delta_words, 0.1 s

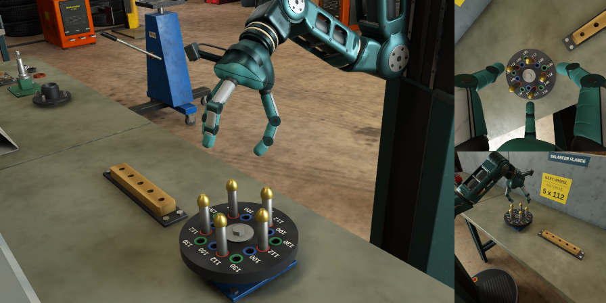R -18 321 709, -33 91 -24, 42 37 83, 100, tips 0 -58 153, 51 29 153, -51 29 152. Base. Camera 547, -2 44 90, 100 5 0

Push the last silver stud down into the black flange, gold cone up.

done
